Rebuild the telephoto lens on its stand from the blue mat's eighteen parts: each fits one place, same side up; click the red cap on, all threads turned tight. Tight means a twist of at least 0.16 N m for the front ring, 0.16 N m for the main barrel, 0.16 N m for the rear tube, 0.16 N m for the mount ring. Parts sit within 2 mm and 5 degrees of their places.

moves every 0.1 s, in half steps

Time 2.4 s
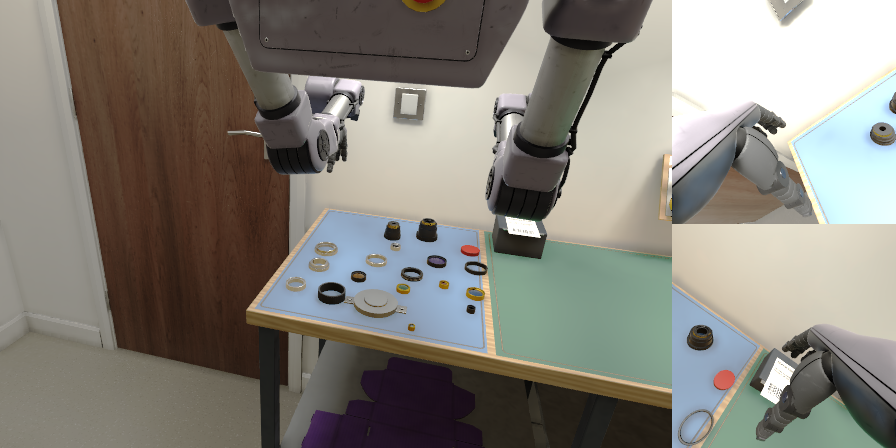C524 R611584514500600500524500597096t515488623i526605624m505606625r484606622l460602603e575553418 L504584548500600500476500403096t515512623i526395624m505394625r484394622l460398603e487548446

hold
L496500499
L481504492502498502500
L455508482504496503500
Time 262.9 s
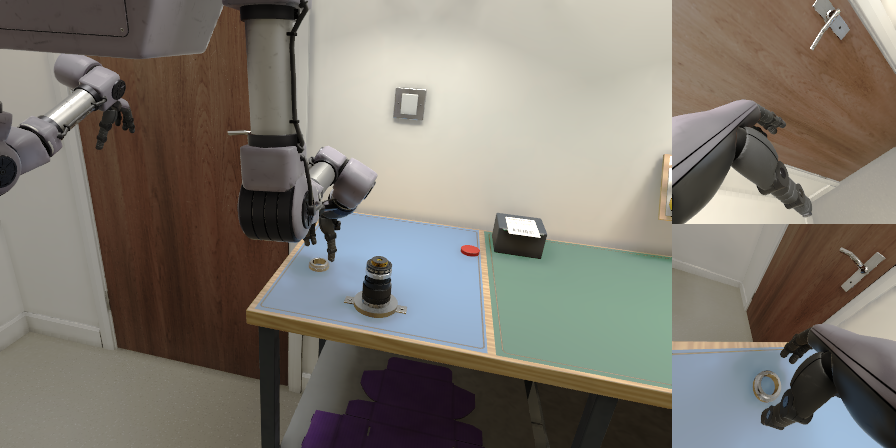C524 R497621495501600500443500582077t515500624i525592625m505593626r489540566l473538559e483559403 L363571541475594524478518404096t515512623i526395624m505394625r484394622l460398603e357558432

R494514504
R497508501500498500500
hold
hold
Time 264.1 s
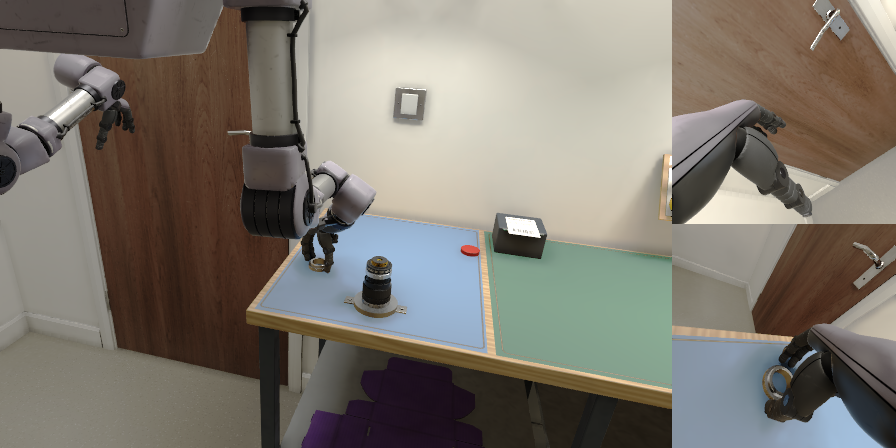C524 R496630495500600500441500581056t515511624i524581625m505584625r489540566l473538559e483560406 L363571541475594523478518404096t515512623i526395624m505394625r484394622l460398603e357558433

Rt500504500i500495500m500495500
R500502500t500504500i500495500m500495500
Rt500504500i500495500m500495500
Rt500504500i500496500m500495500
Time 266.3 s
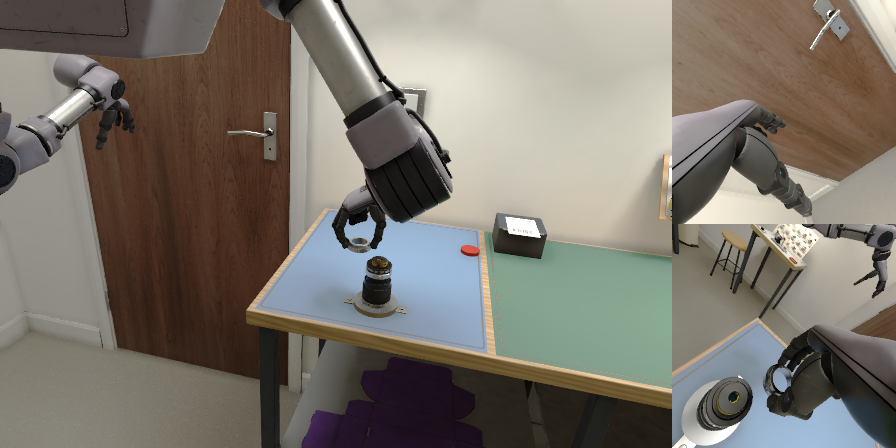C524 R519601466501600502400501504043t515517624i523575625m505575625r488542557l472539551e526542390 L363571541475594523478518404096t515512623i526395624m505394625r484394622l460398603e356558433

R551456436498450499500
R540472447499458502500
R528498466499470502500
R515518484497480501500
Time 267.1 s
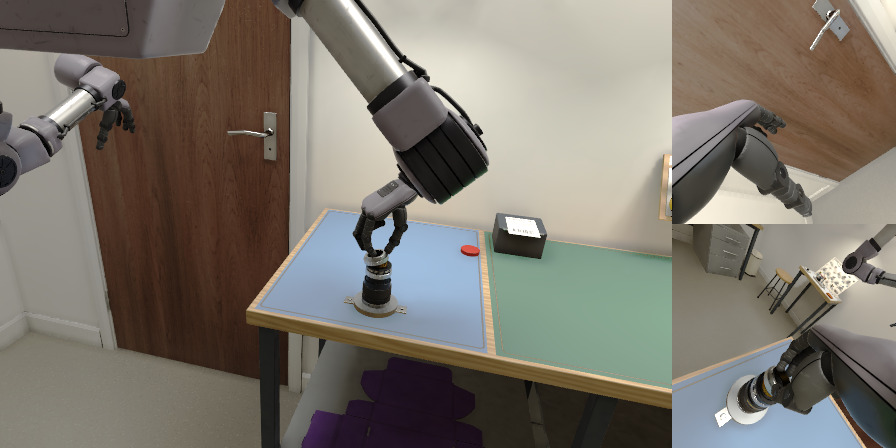C524 R528600456500600501404500472019t516531622i522565624m505565623r488543556l472540551e535535389 L363571541475594524478518404096t515512623i526395624m505394625r484394622l460398603e357558432

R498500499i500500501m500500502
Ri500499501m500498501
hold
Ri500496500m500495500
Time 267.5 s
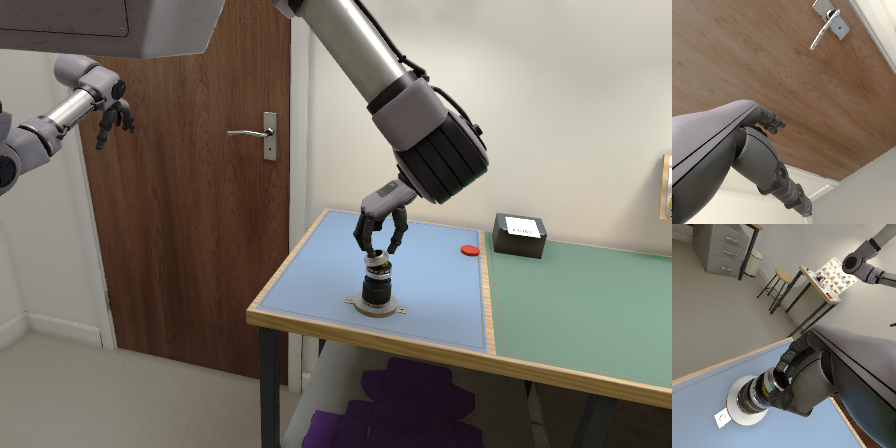C524 R527600455500600501404500473026t515523624i522565625m505564625r489540566l473538560e535535389 L363571541475594523478518404096t515512623i526395624m505394625r484394622l460398603e357558432

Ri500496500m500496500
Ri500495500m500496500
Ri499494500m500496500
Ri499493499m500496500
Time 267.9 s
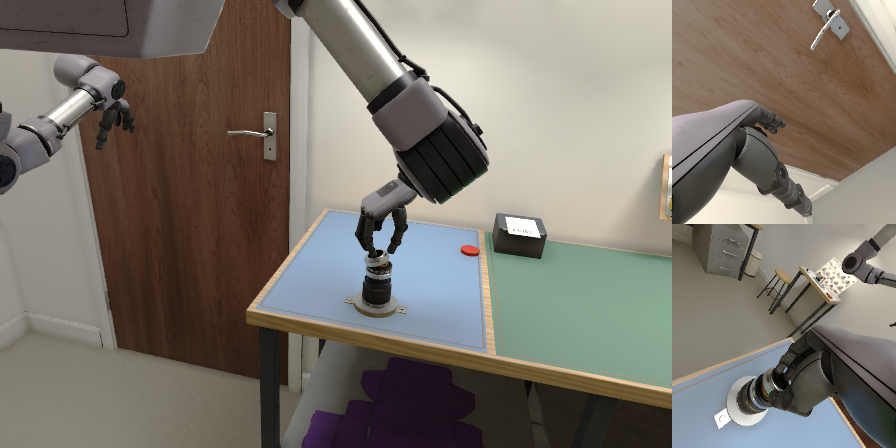C524 R527600455500600501404500473022t515523624i522560626m505559625r489540566l473538560e535535389 L363571541475594523478518404096t515512623i526395624m505394625r484394622l460398603e357558432

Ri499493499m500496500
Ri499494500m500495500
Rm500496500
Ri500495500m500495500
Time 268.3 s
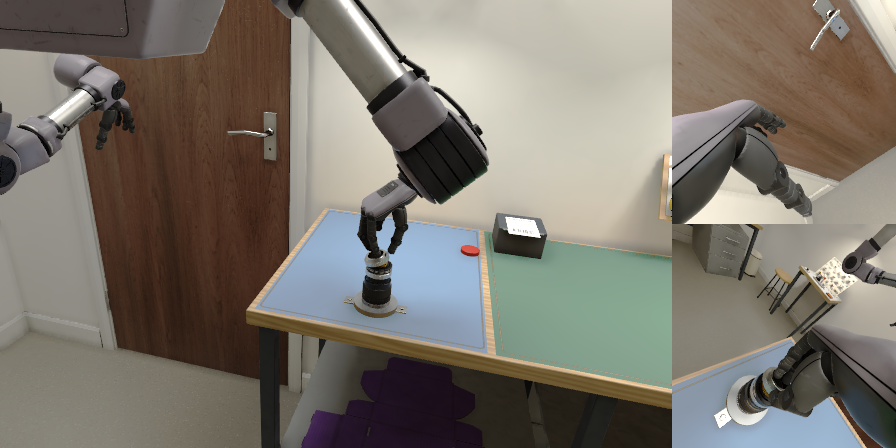C524 R527600455500600501404500473016t515523624i521553626m505553625r489540566l473538560e535535389 L363571541475594523478518404096t515512623i526395624m505394625r484394622l460398603e357558433

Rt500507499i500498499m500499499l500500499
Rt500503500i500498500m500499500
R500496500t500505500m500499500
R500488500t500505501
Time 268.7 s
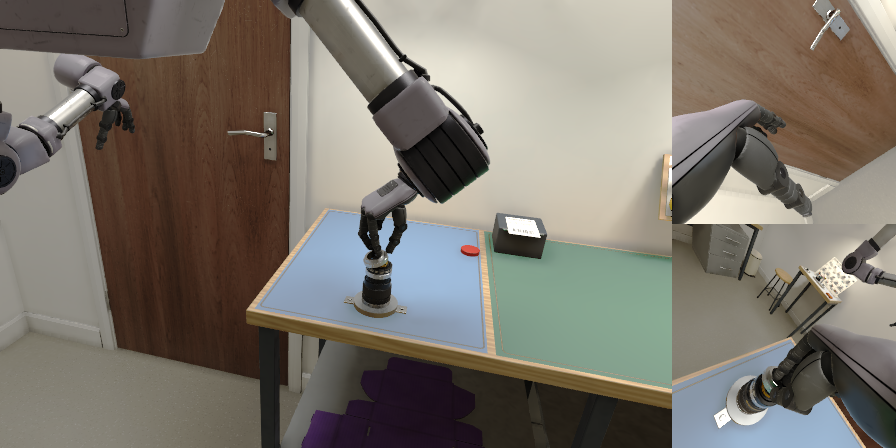C524 R527600455500600501404500473009t515527624i521551626m505551625r489540566l473538559e535534389 L362571541475594523478518404096t515512623i526395624m505394625r484394622l460398603e357558433

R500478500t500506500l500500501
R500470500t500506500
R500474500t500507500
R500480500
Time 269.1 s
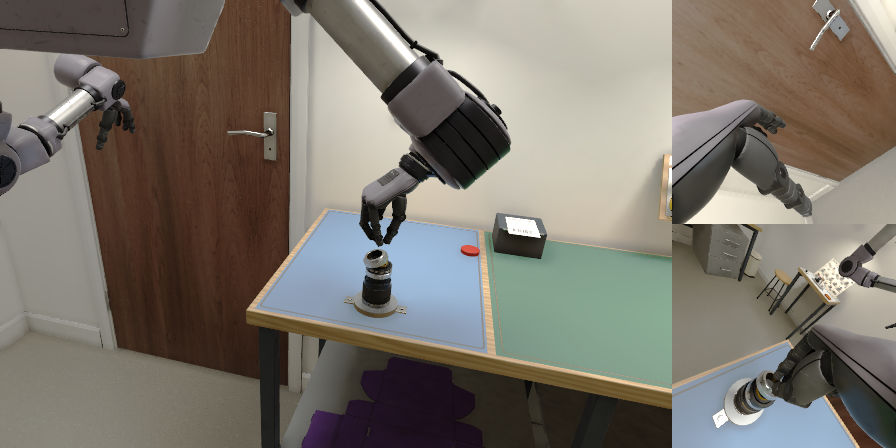C524 R527594456500600501404500473000t515535624i521551626m505551625r489540566l473538560e540529388 L363571541475594523478518404096t515512623i526395624m505394625r484394622l460398603e356558432

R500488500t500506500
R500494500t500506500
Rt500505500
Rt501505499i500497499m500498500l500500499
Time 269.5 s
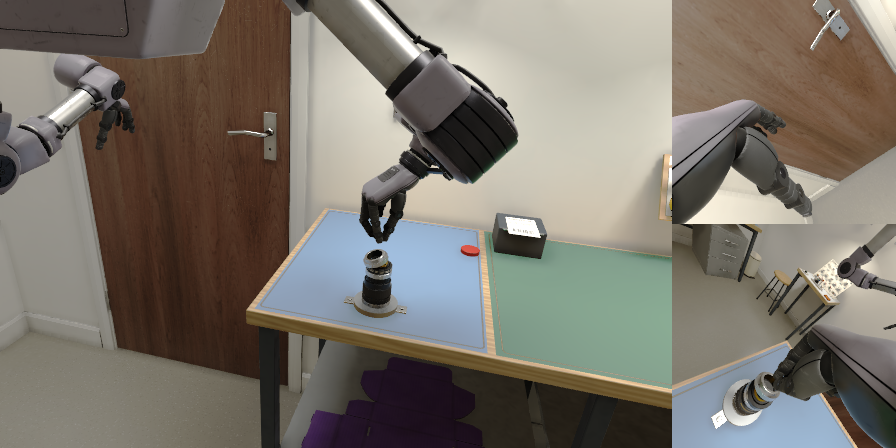C524 R527593455500600501404500473000t515540625i521552626m505551625r489540566l473538560e542527388 L363571541475594523478518404096t515512623i526395624m505394625r484394622l460398603e357558432

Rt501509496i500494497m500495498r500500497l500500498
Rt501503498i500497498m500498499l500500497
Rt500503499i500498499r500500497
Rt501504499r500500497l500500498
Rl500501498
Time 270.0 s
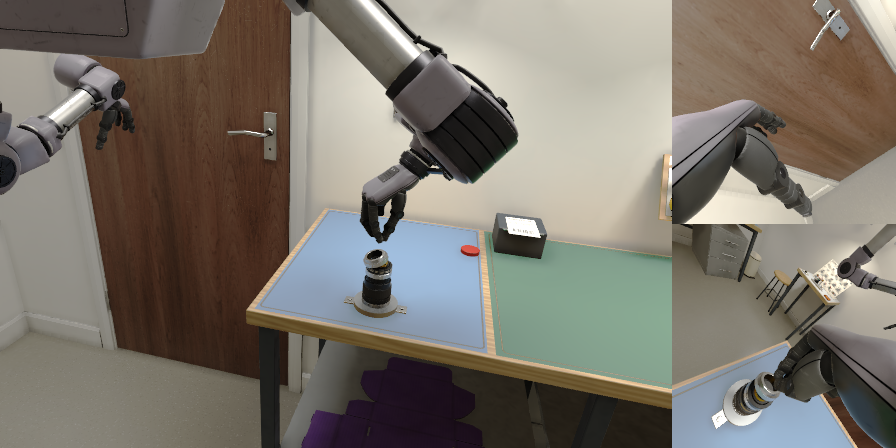C524 R527593455500600501404500473000t515541624i521551625m505549625r489540562l473538557e542527388 L363571541475594523478518404096t515512623i526395624m505394625r484394622l460398603e357558433

R496502499501500498500t500495501i501506501m500508502r500500499l500500499
R492504499501502496500t500476502i502519502m500521503r500500503l500500502
R490504498504504491500t500463501i503537501m500539501r500500505l500499504
R492504499504506484500t500467499i503529500m500530499
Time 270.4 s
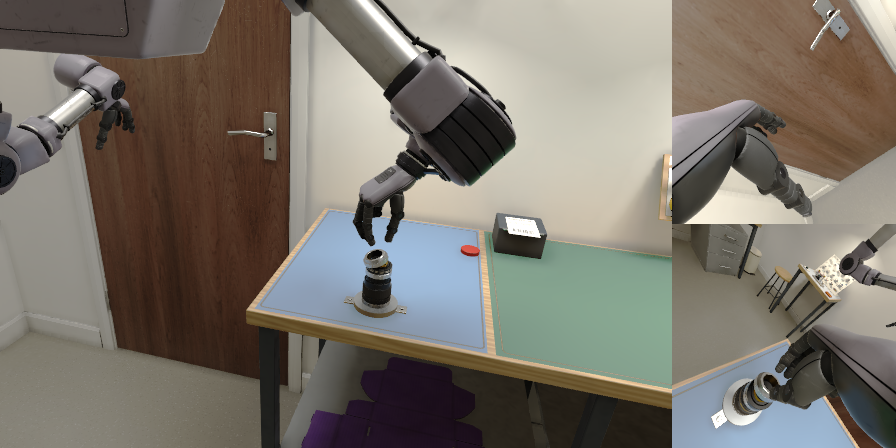C524 R526593455503600502403504474036t515520626i523571628m505571628r489540564l473538558e541528386 L363571541475594523478518404096t515512623i526395624m505394625r484394622l460398603e357558432

R492506499504510478500i502522498m500522498r500500502
R490508498506514472500
R490508498507514471500
R492510499506512472500
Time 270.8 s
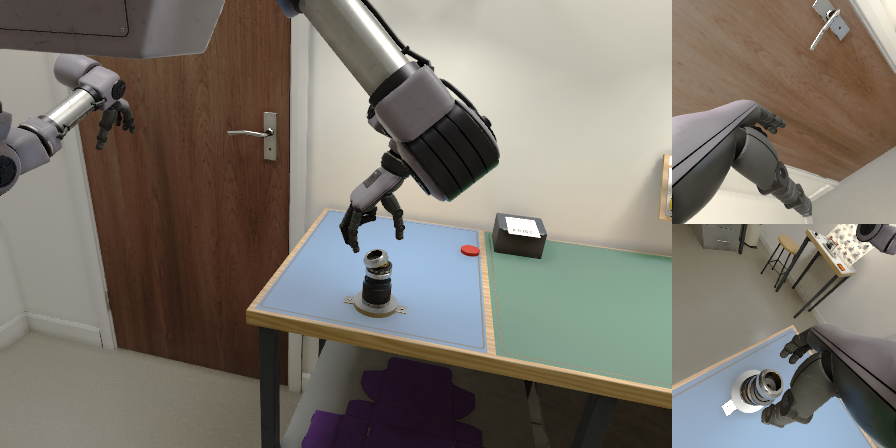C524 R525595455523597505404523484076t515501624i525592626m505593626r489540566l473537559e534532381 L363571541475594523478518404096t515512623i526395624m505394625r484394622l460398603e357558433

R496508500504510478500
R498506499502508484500
R498504499502504490500
R498506499500502494500
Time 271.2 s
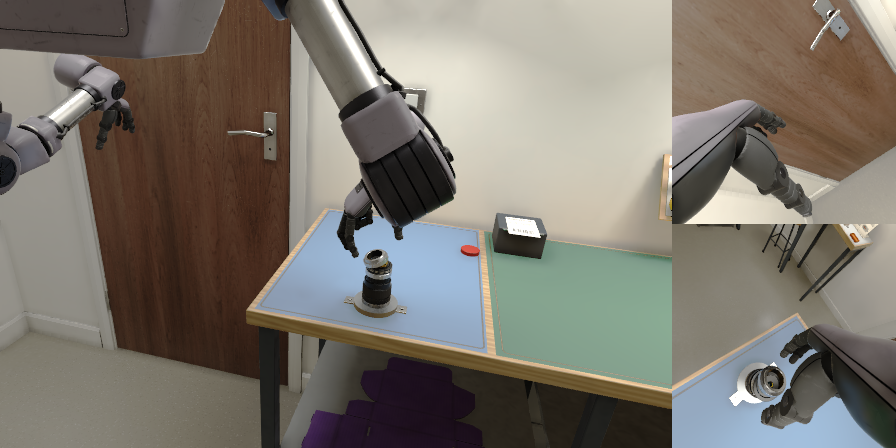C524 R525596455535593506407535490077t515501624i525593626m505593626r489540566l473537559e523539379 L363571541475594523478518404096t515512623i526395624m505394625r484394622l460398603e357558432

R500506500
R499504502501500498500
hold
hold
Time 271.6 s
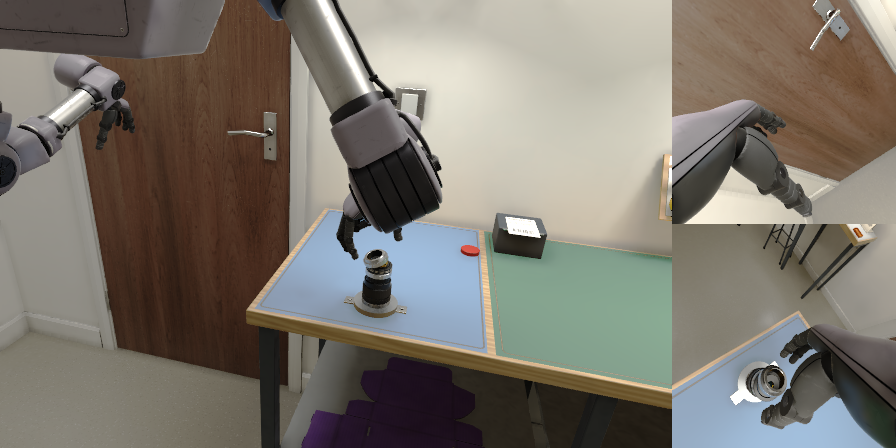C524 R525597455537593506408537490077t515501624i525593626m505593626r489540566l473537559e521541379 L363571541475594523478518404096t515512623i526395624m505394625r484394622l460398603e357558432

hold
R500508500t500504500i500498500m500497500
R500516500t500506500i500497500m500495500
R500522500i500496500
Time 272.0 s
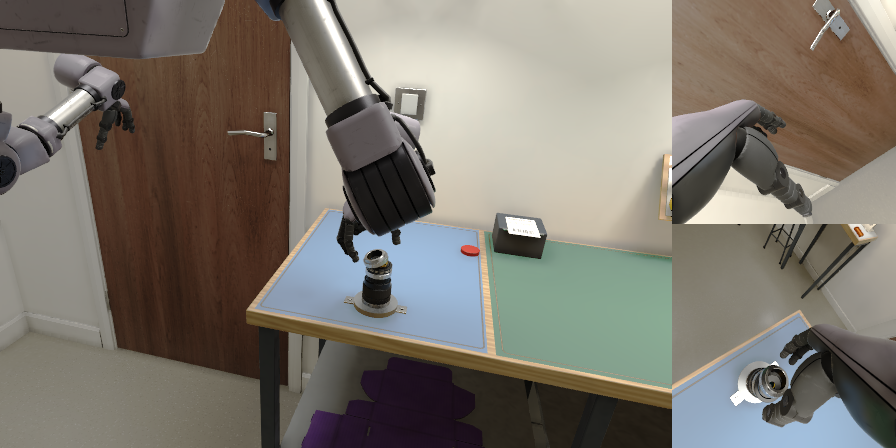C524 R525599455537593506408537490070t515505624i524591626m505589626r489540566l473537559e519542380 L363571541475594523478518404096t515512623i526395624m505394625r484394622l460398603e357558432

R501524498t500505500i500496500m500495500
R498522499t500505500i500496500m500495500
R500518500t500505500i500496500m500495500
R500510500t500505500i500496500m500495500
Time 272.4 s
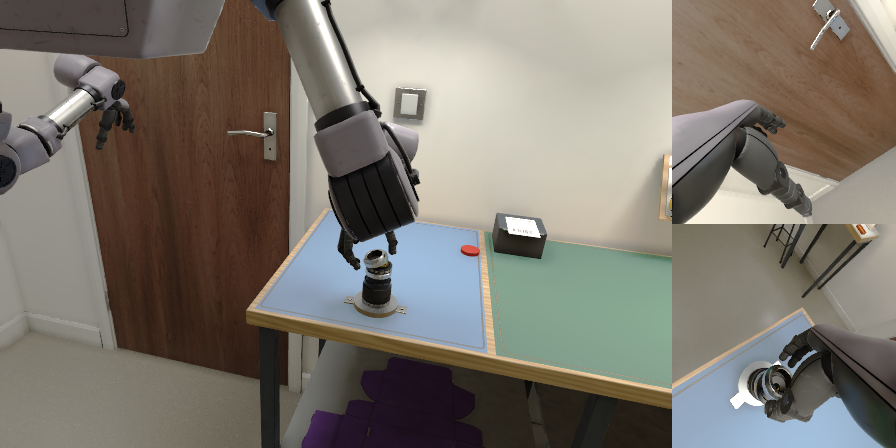C524 R525604455537593505408537490059t515511624i524586626m505584626r489540566l473537559e515545380 L362571541475594523478518404096t515512623i526395624m505394625r484394622l460398603e357558432

R502504501t500504500i500496500m500495500
R500502500t500504500i500496500m500495500
Rt500504500i500496500m500495500
Rt500504500i500496500m500494500
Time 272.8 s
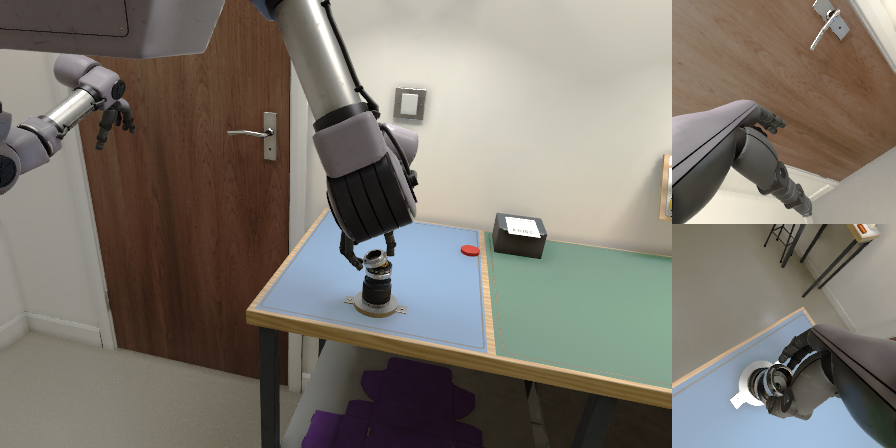C524 R525604455537593506408537490049t515515624i524581626m505577626r489540566l473537559e514545380 L363571541475594523478518404096t515512623i526395624m505394625r484394622l460398603e357558432

Rt500504500i500495500m500494500
Rt500499500i500495500m500499500
Ri499494500
Ri499494500
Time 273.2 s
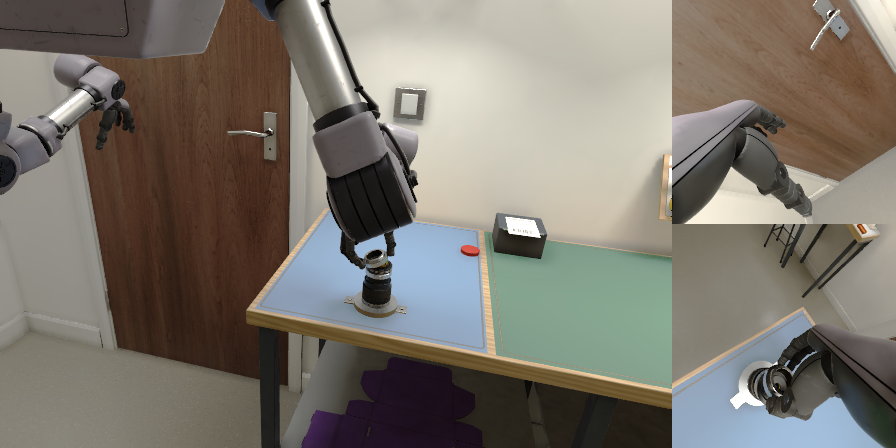C524 R525604455537593506408537490046t515514624i523575626m505576626r489540566l473537559e514545380 L363571541475594523478518404096t515512623i526395624m505394625r484394622l460398603e357558432

Rt500501500i500499500m500498499
Rt501508499i500498499m500496499r500500499l500500499
Rt501514499i500496499m500494499r500500497l500500498
R500498500t501516498i499493499m500493498l500500497
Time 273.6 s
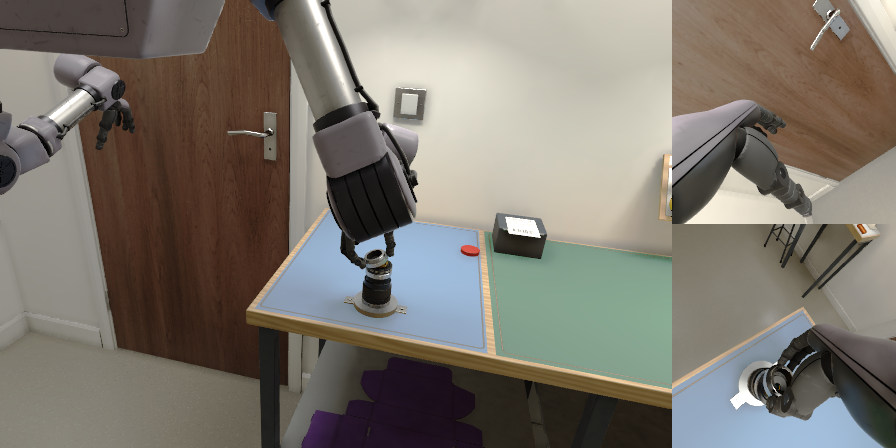C524 R525604455537593506408537490044t515516624i523574625m505575626r489540564l473537558e514545380 L363571541475594523478518404096t515512623i526395624m505394625r484394622l460398603e357558432

R500494500m500492498r500500497
R500494500t501515498i499491499m500491498r500500497l500500498
R500492500l500500498
R500490500r500500497l500500498
